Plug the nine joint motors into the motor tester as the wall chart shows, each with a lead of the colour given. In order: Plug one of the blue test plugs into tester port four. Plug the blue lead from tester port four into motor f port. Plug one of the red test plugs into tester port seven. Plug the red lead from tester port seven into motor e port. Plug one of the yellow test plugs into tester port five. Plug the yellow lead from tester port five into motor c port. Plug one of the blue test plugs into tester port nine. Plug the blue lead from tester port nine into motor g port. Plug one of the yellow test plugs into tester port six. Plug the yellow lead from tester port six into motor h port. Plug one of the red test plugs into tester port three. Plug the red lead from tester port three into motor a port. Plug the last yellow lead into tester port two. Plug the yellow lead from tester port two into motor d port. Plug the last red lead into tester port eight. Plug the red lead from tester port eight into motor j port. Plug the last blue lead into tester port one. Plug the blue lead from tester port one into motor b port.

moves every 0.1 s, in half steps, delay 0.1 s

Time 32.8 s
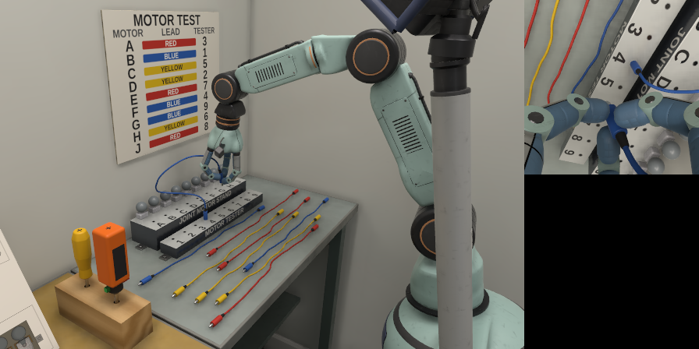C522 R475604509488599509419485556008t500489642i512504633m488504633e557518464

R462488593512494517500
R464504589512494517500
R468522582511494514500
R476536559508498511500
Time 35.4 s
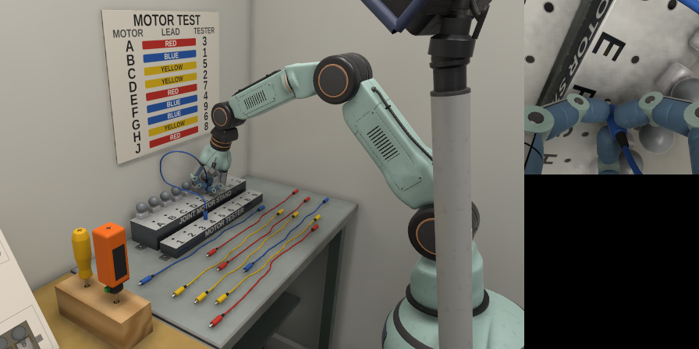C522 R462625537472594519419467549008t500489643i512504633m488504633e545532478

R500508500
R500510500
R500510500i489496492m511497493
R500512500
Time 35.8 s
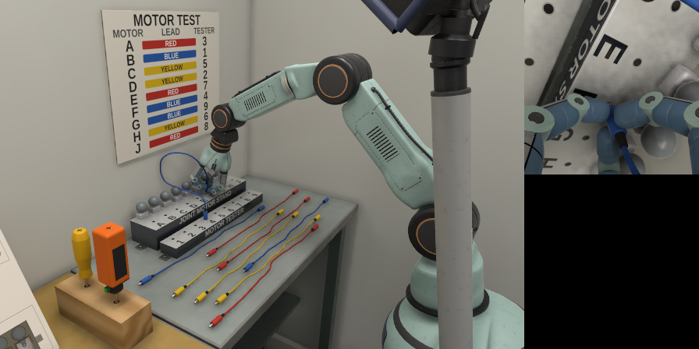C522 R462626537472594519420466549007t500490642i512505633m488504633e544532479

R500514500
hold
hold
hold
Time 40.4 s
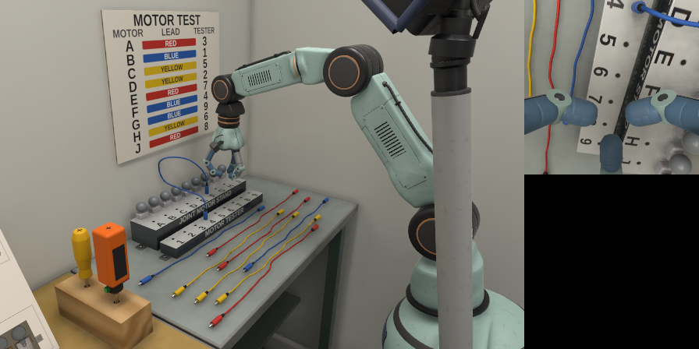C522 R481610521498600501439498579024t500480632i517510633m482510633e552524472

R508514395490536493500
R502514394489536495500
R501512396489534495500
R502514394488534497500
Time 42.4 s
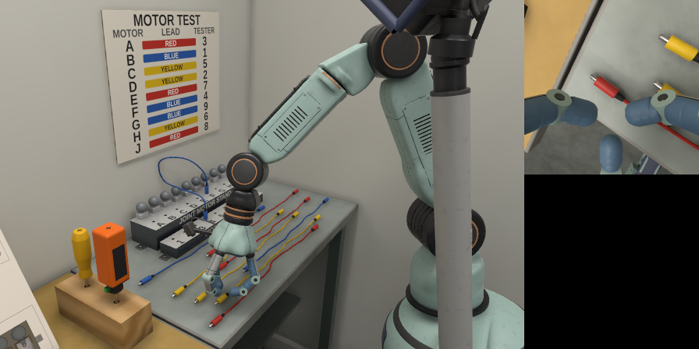C522 R485633420481594472551534579024t500480632i517510633m482510633e559515449

hold
hold
R493520488
R484540477498498499500
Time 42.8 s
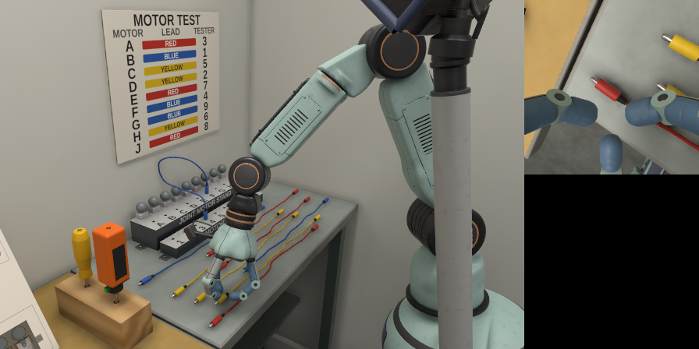C522 R485633420480594471552535578024t500480632i517510633m482510633e560515449

R484544477
R491536487
R497530492
R499526497
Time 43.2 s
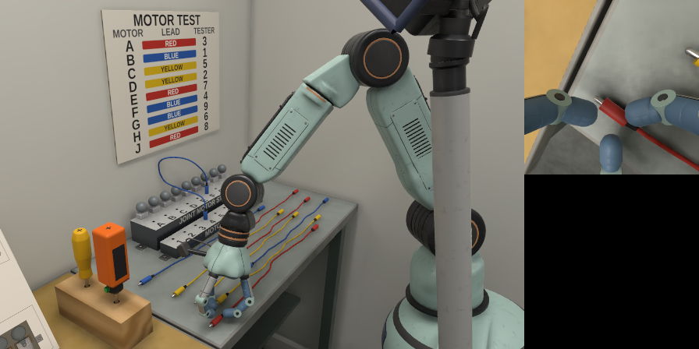C522 R482642416481594471551535578024t500480632i517510633m482510633e551519448

R500516500
hold
hold
Rt500505500i496498500m504499500
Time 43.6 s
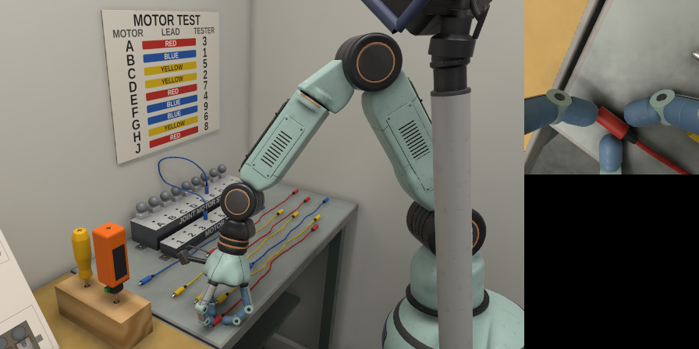C522 R482645416481594471551535578023t500480632i517509632m483509632e549520447

hold
Rt500500501i496498500m504498500
Rt500498500i496498500m504498500
Ri496498500m500500501
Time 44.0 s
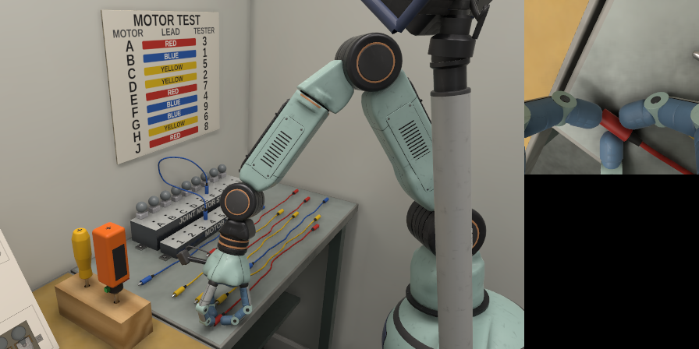C522 R482645416481594471551535578016t500483632i513507632m486508632e549520447

Ri500501500m500501500
Rt500506497i493497495m507496495
Rt500512494i486493489m515492489
Rt500515491i482490484m519490484
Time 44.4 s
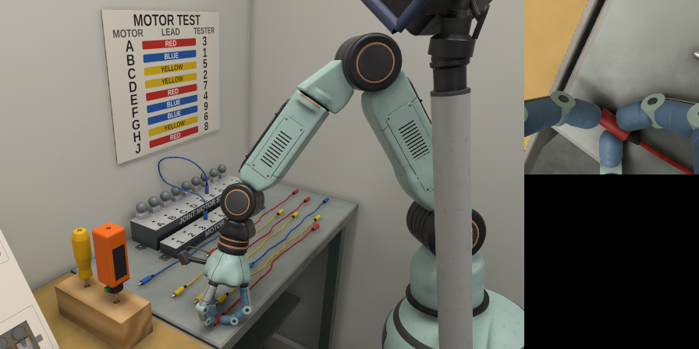C522 R482645416481594471551535578012t500483631i511506632m488506632e549520447

Rt500513492
hold
Ri483491485
hold
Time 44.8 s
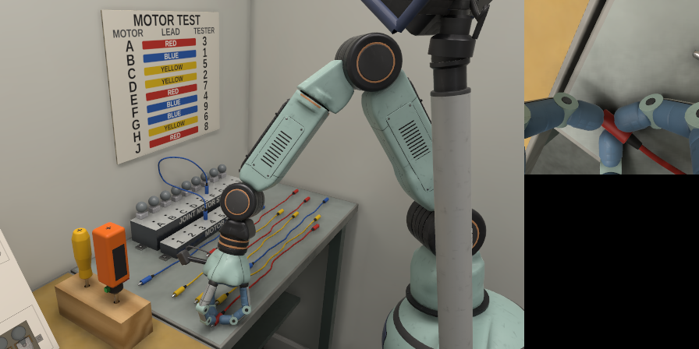C522 R482645416481594471551535578011t500485631i510505631m488506631e549520447

hold
R500500500
R501490503
R504478506
R512462517
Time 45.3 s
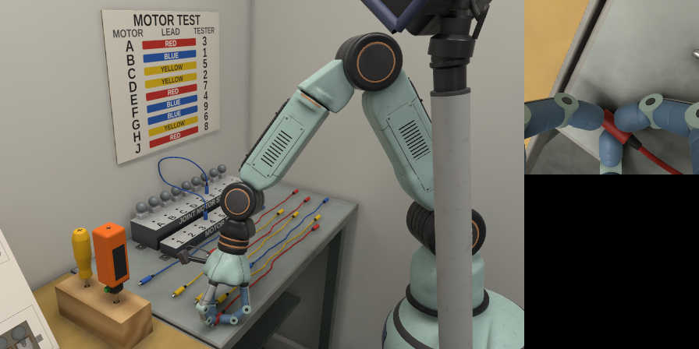C522 R482644416481594471551535578011t500485631i510505631m488506631e550520447

R517454526
R513468519
R504488506501500498500
hold
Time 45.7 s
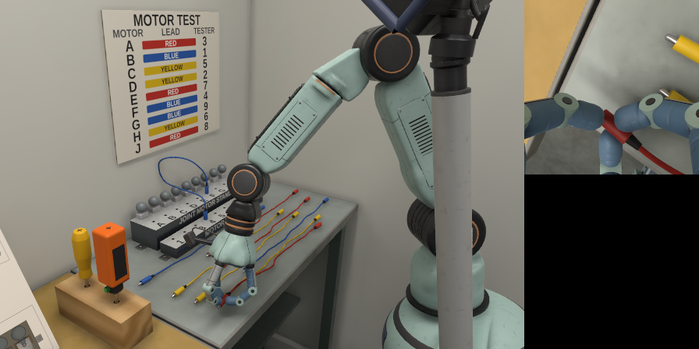C522 R485636420481594471551535578010t500485631i510505631m488506631e557516449

hold
hold
Rt500506504i483492486
Rt500507506i488494491m512494492
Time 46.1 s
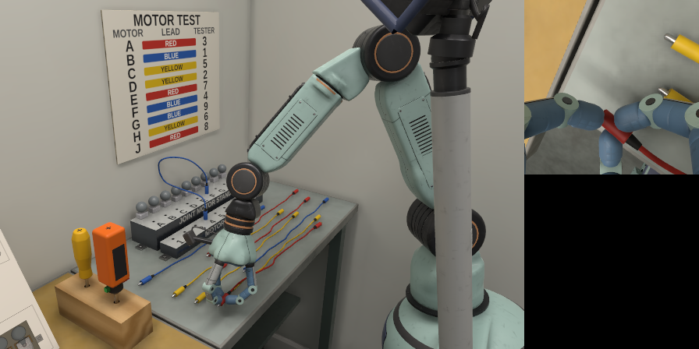C522 R484636420481594471551535579010t500485632i510505631m488506631e557516449

hold
Rt500506501i487496490
Rt500506500m513496491
Rt500506501m513496492
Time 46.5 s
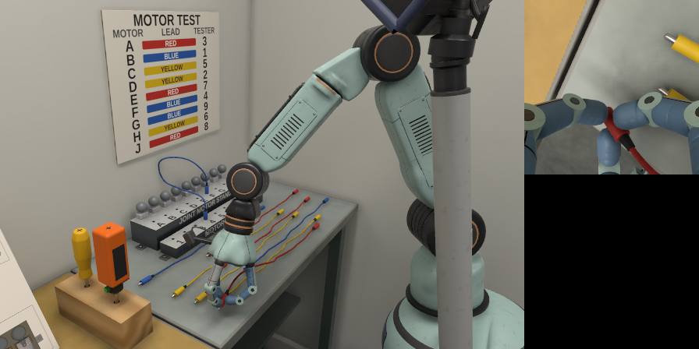C522 R484636420481594471551535579008t500488639i511504632m488505632e557516449

Rt500506501i486497491
hold
hold
hold
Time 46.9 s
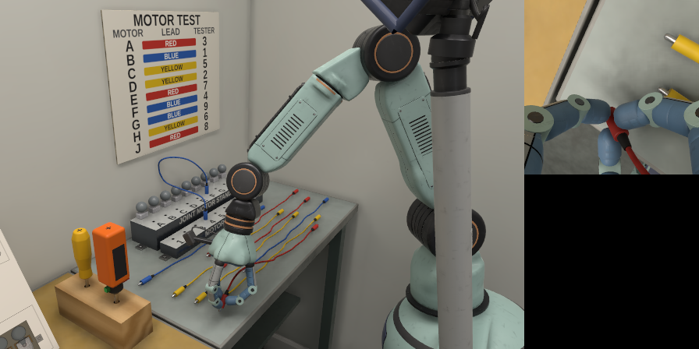C522 R484636420481594471551535579008t500490642i511505633m488506633e557516449

hold
R501492507503496499500
R504480520503490499500
R507460537506484496500
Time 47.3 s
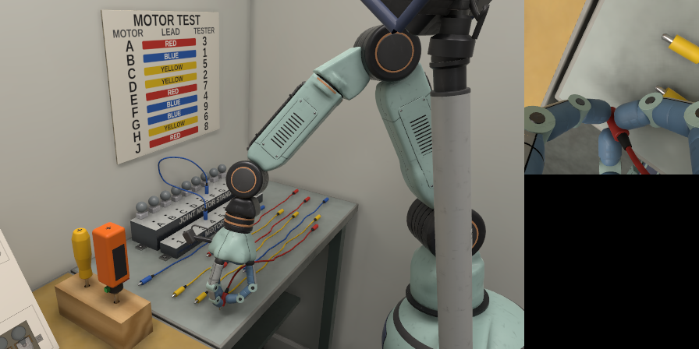C522 R485635421482594471550533580007t500490642i511505633m488506633e558516449

R509444551509476495500
R508432562513470495500
R509426569514468493500
R511424570516468494500
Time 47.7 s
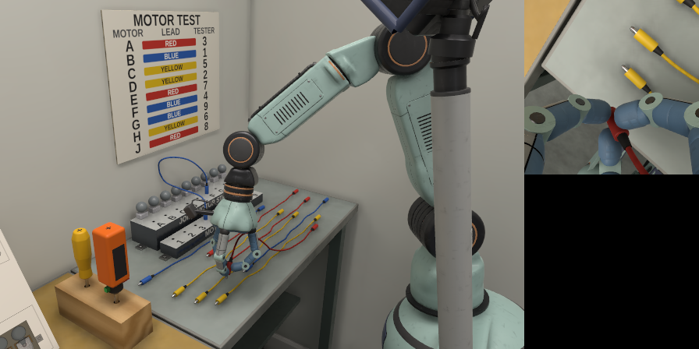C522 R487622433490597476534526590007t500490642i511505633m488506633e564513451

R512424568515468496500
R512424568514468498500
R512428572514468498500
R510440576517466497500
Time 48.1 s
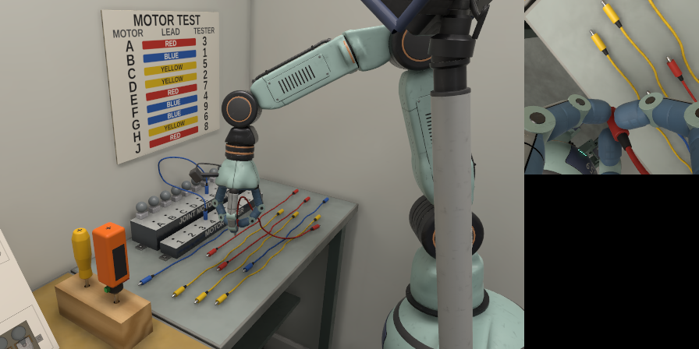C522 R489606448496599484512516598007t500491642i511505633m488506633e571511453

R510454582516466499500
R508474590515466501500
R507492596517468501500
R507504601517468501500
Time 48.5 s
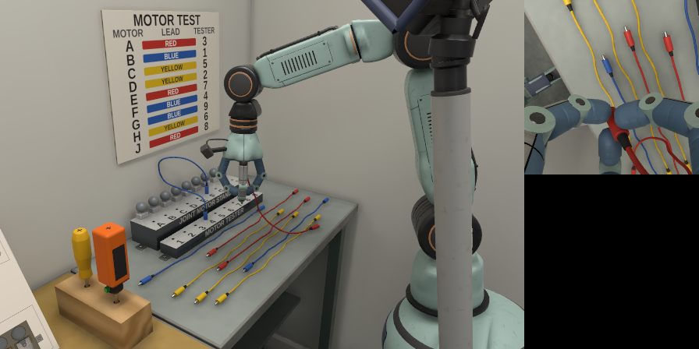C522 R492597470499600496484503599007t500491642i511505633m487506633e574510454

R506508603516466503500
R506510603515466505500
R507512601515468505500
R507512601514468507500
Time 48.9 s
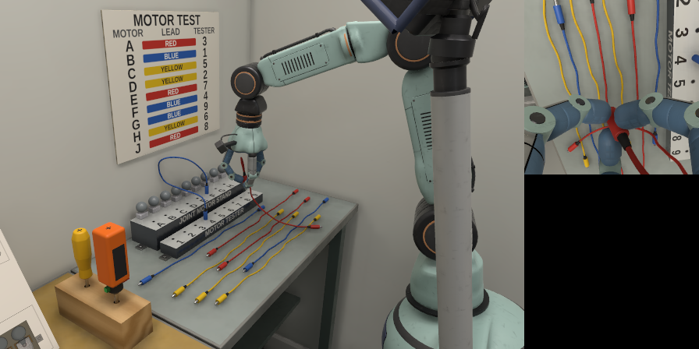C522 R493599490496600505463494593007t500491642i511505633m487506633e573511455

R506512603514468509500
R508512604514468509500
R508512604515466510500
R504516599515466511500
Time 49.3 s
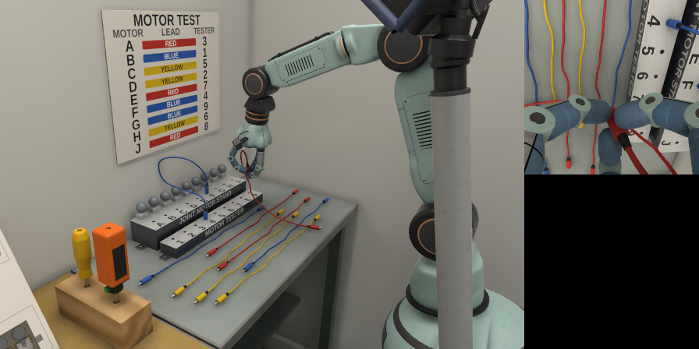C522 R494601512487598512442483580007t500491642i511505633m487506633e571512459

R497522594513468511500
R481536582513468511500
R465552563510468511500
R459562545510472511500
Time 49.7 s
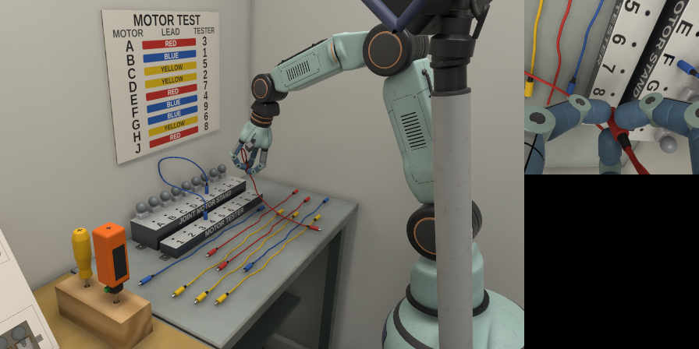C522 R491608531476596515426472561007t500491642i511505633m487506633e567515465

R459564531508478511500
R469558518505486507500
R481552511502492505500
R488544506
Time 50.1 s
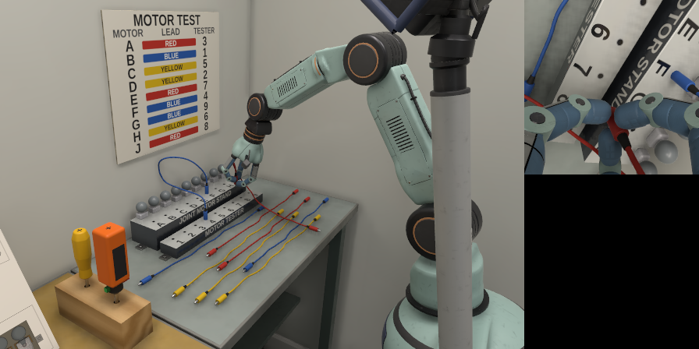C522 R484620537469594515420465549007t500491642i511505633m487506633e559521473

R491538505
R495524502
hold
hold
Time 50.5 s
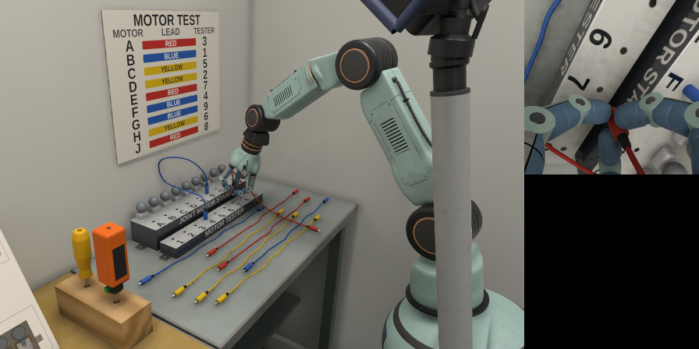C522 R482627538468593515420465548007t500491642i511505633m487506633e556524476

hold
hold
hold
hold
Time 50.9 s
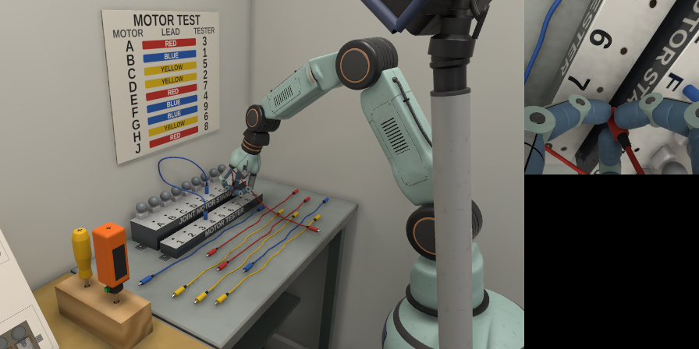C522 R482627538468593515420465548007t500491642i511505633m487506633e556524476

hold
hold
R500510500502500501500
R500522500504502502500
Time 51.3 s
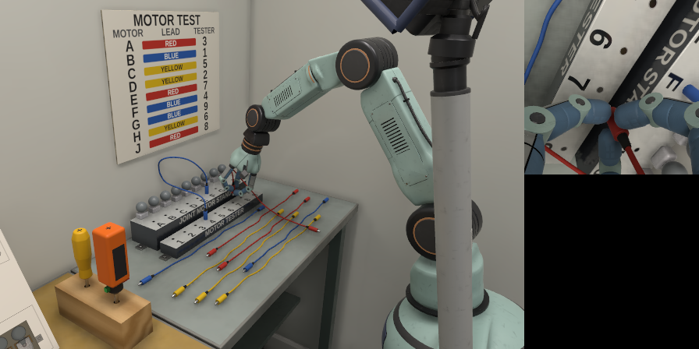C522 R482627538468593515420464548007t500491642i511505633m487506633e556524476

R500524500
R500518500
R500510500
hold
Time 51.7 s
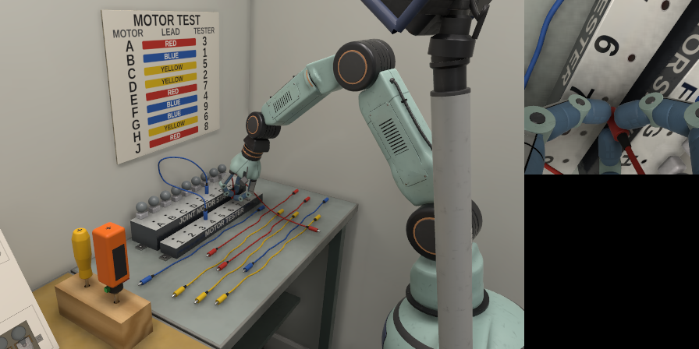C522 R482632538467593517421463548007t500491642i511505633m487506633e555525477

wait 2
R499504497
R499506497
R500508500
R500508500
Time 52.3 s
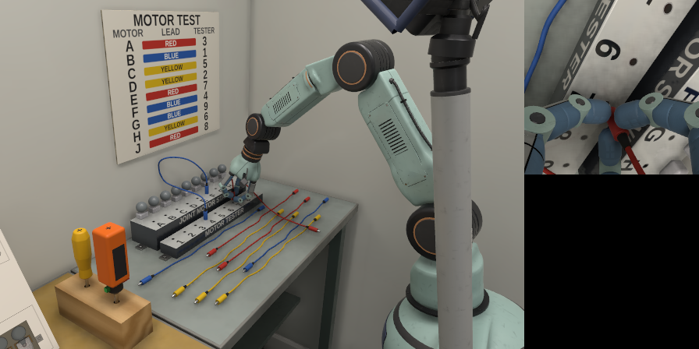C522 R482633538467593517421463548007t500491642i511505633m487506633e554525477

R500506500
R500508500
R500510500
R500512500
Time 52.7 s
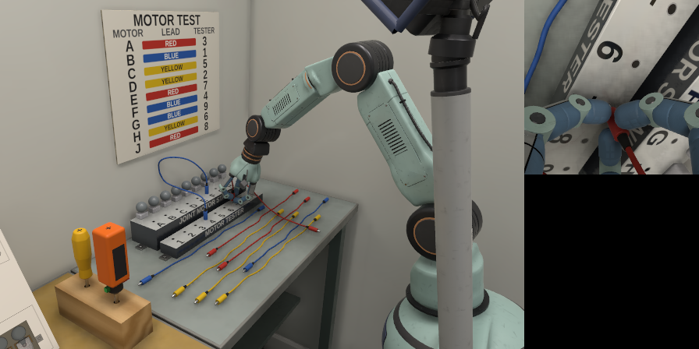C522 R482634538467593517421463548007t500491642i511505633m487506633e554525478

R500514500
R500514500
hold
hold
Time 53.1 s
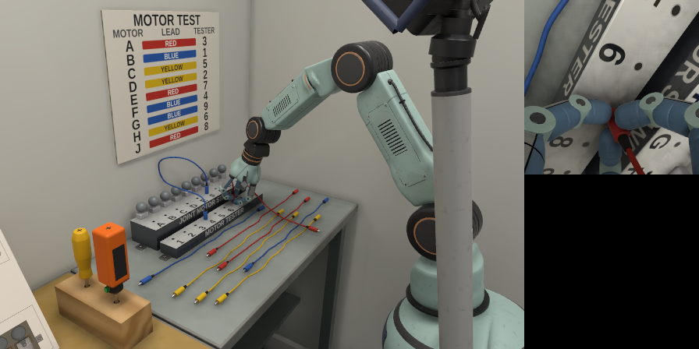C522 R482635538467593517421463548007t500491642i511505632m487506633e554526478

R497510501498500495500t500502499i492498495m507497496
R495508502494500490500t500499500i499500500m501500500
R494506504491500482500t500498500i502501500m498501500
R493502505489500477500t500495500i504502500m496502500
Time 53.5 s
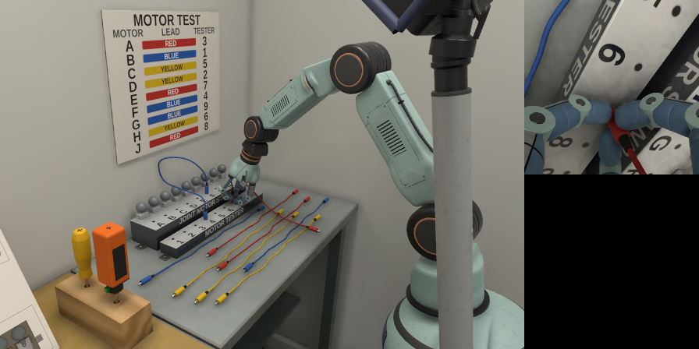C522 R482635538470594515420466549008t500491641i511505633m487506633e553527479

R492496507489500477500t500485497i509506500m491506500
R495494506492500480500t500487493
R496496503493500486500t500495493i502502500m498502500
R497498501495500491500t500503495i497499500m504499500
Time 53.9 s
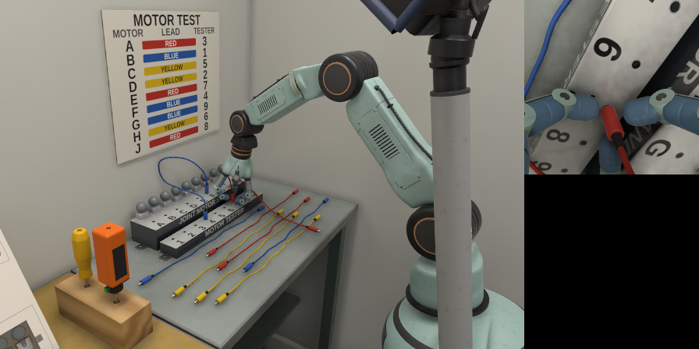C522 R481634539485599508415483551027t500478638i518510632m480511633e548532482

R497500501m505499500
Rt500503499m505499500
Rm504500500
hold
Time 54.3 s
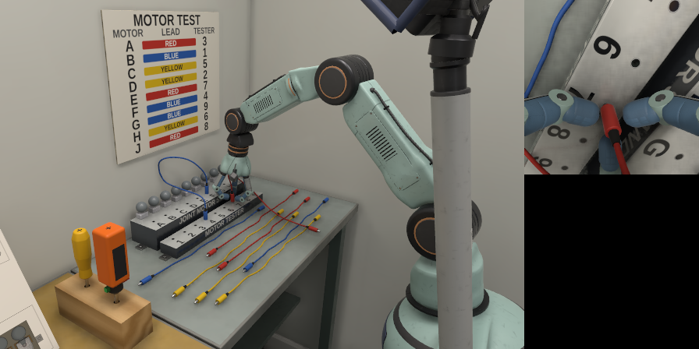C522 R481634539489599506415487551021t500481633i516509632m484509633e546534483

Rt500505500i496498500m506498500
Rm505498500
Rt500505500i496498500m504497500
Rt500505500i496498500m504497500
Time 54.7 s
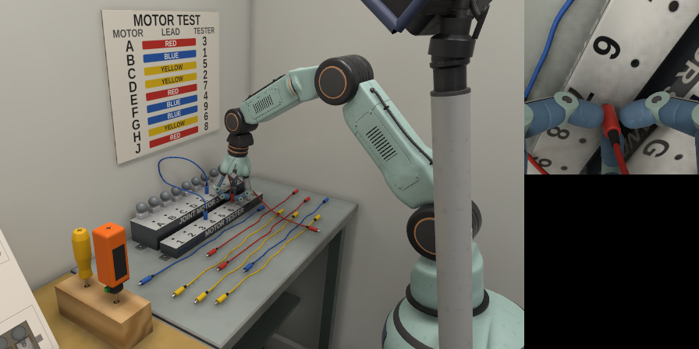C522 R481634539489599506415487551013t500485633i513507633m489507633e546534483

Rt500500499i496498500m500499499
Rt500503498i496498498m504497497
Rt500510492i489493490m513492489
Rt500513491i485491487m517490486
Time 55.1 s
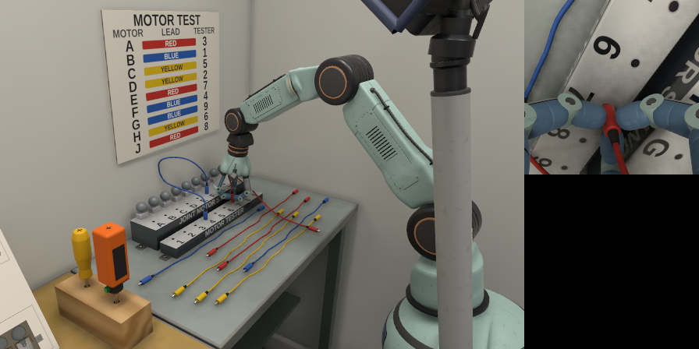C522 R481634539489599506415487551008t500487633i510506633m490506633e546534483

Ri486492488
Rt500514490i485492487m517490486
Rt500516488i483491485m518489483
Rt500517487i481490483m520488481
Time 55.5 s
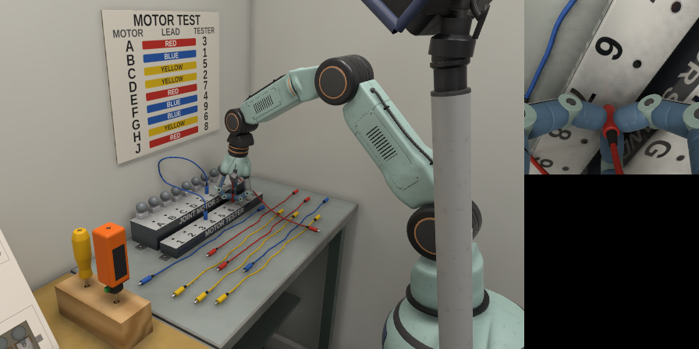C522 R481634539489599506415488551007t500487633i510505631m491505632e546534483

hold
R497502501
R499506502
R499510502
R499514502
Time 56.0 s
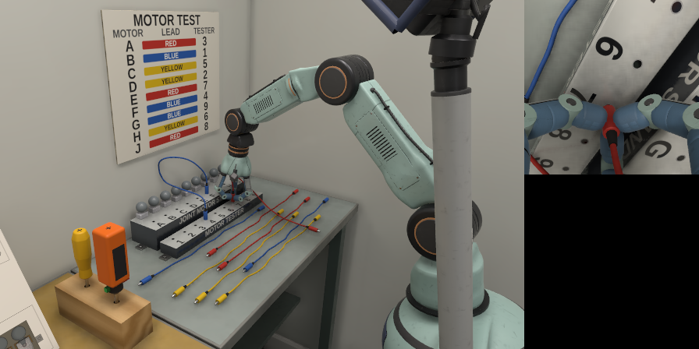C522 R481634539489599506415488551006t500487633i509505631m491506632e546534483

R499518502
R497520501
R497522501
R500520500
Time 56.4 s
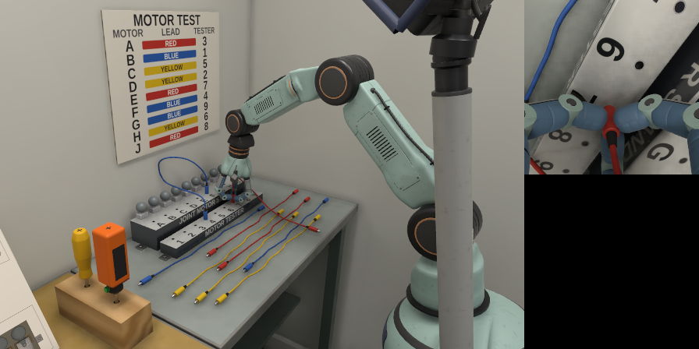C522 R481635539489599506415487551006t500487632i510505631m491506632e546534483

R500518500
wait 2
R500514500t500509494i489494492m511493491
R500508500t500499500i499500500m501500500
R500502500t500498500i501501500m499501500
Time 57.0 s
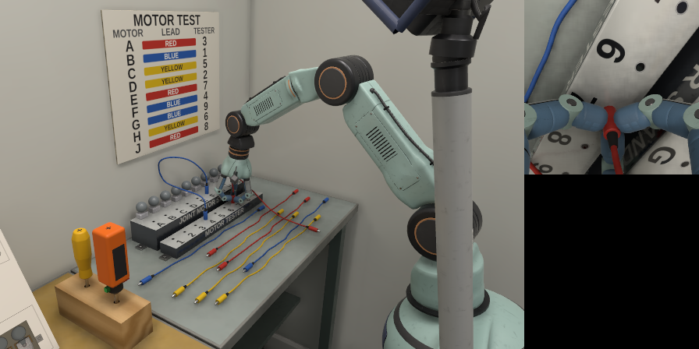C522 R481636539489599506415487551007t500488632i510505631m491506632e546534483

R500494500t500495500i503502500m497502500
R503482499t500493500i506504500m493504500
R505468498i507504500m492504500
R509458495i505502501m495502500
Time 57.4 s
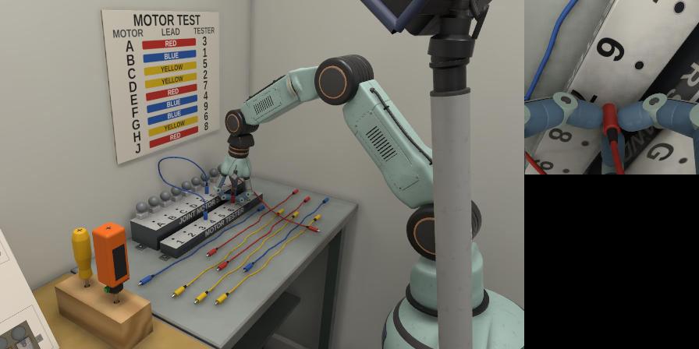C522 R481634539489599506415488551015t500483632i513508631m488508632e547533483

R513454491497500496500i502501501m498500500
R528444482494502490500m500500501
R544438472492502485500t500500501m500500501
R564456464490502484500
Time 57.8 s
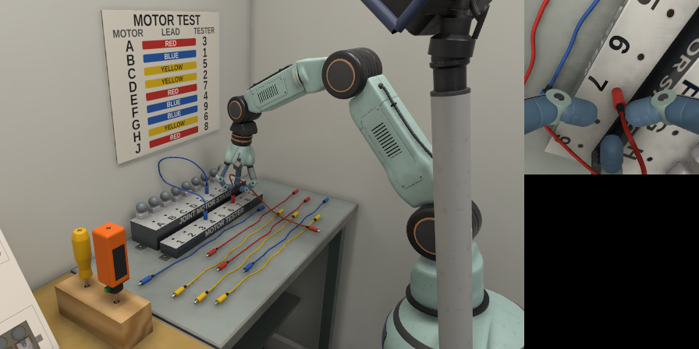C522 R487622536494600504415493552025t500479632i517510632m483510632e552527478

R581482461490504484500
R589500463489504481500
R592510464489502481500
R594514465488502483500
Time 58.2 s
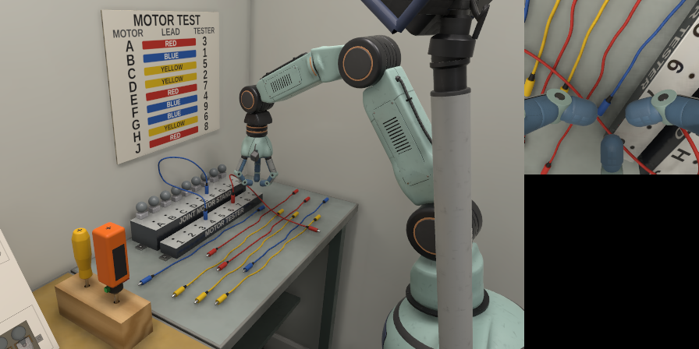C522 R504618527506600496416507554024t500480633i517510632m483510633e559521473

R594514465488502483500
R594516465487502481500
R589522467487504481500
R575540474488504483500
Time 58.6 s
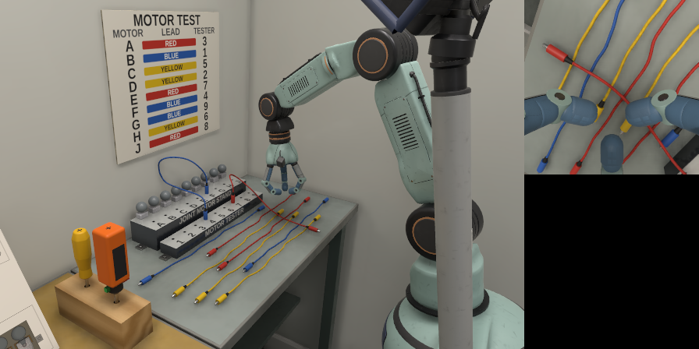C522 R523621521516598489418519554024t500480633i517510632m483510633e564518471

R559554479490502484500
R540552486491500487500
R521538492495500491500
R511520496
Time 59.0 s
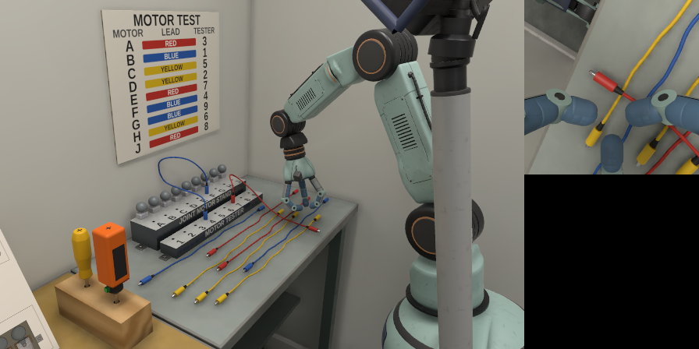C522 R536631516526595481422532553024t500480633i517510632m483510633e563519473

hold
hold
hold
R507514495498500499500
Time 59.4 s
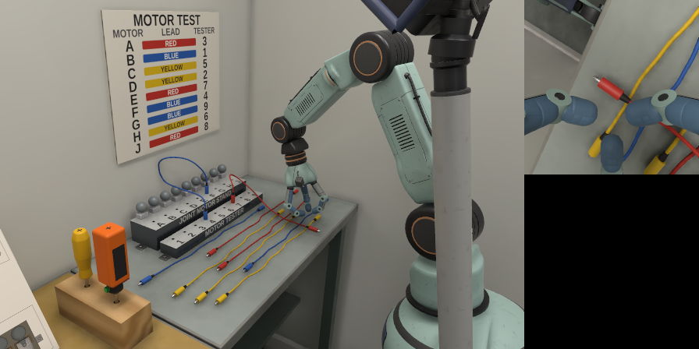C522 R538633515528594481422534553024t500480633i517510632m483510633e563520474

R514530489
R517536488500498500500
R517534488
R511530492
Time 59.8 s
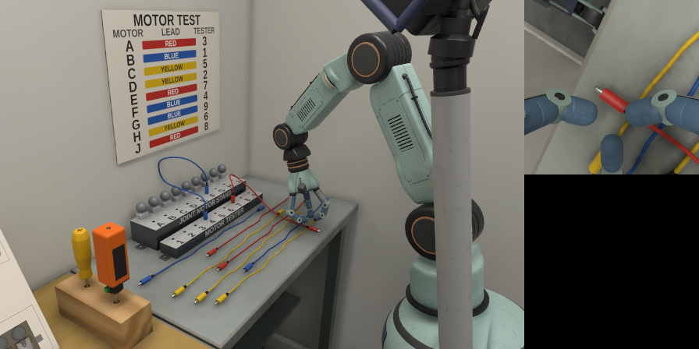C522 R540638513528594480422535552024t500480633i517510632m483510633e562520475

R504524497
R500520500
R501518498
R501512498
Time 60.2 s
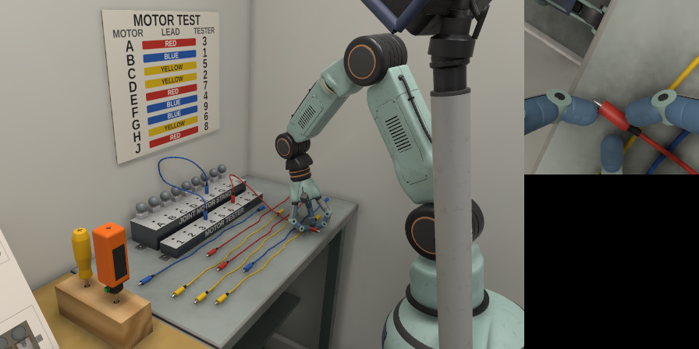C522 R541644513529594481422535552024t500480633i517510632m483510633e560522477

hold
hold
R499502497i500501501
R500500496
